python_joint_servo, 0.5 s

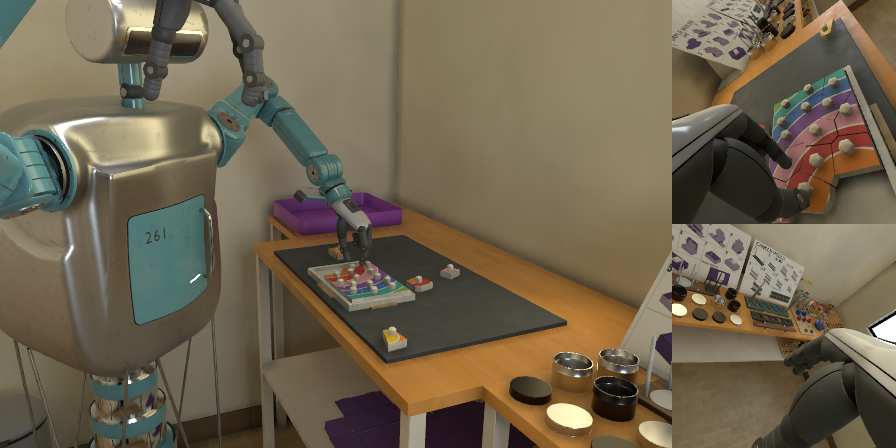R joints 123 52 -55 93 83 -115 36, 467 -322 474, 0 0 -100, 100 0 0, 96, tips 15 -12 123, 21 106 124, 4 106 125. L joints 56 116 -84 133 72 -16 11, 316 421 63, 2 -1 -100, -95 30 -2, 16, tips 15 -25 124, 15 -68 126, 7 -44 68. Torso joints 269. Base. Camera 810 -779 496, -40 88 -26, 91 41 0
right.servo_j([2.150, 0.916, -0.960, 1.622, 1.445, -2.004, 0.636])
right.gripper.move(0.096)
right.move_thumb(0.015, -0.012, 0.123)
right.move_index(0.021, 0.106, 0.124)
right.move_middle(0.004, 0.106, 0.125)
left.servo_j([0.977, 2.028, -1.458, 2.325, 1.258, -0.274, 0.186])
left.gripper.move(0.016)
left.move_thumb(0.015, -0.025, 0.124)
left.move_index(0.015, -0.068, 0.126)
left.move_middle(0.007, -0.044, 0.068)
torso.move(0.269)
base.move(0.000, 0.000, 0.000)

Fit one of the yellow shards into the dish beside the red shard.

right.servo_j([2.149, 0.917, -0.960, 1.621, 1.445, -2.004, 0.635])
left.servo_j([1.183, 1.594, -1.324, 2.366, 0.838, -0.894, 0.936])
left.move_index(0.015, -0.069, 0.126)
left.move_middle(0.006, -0.043, 0.073)
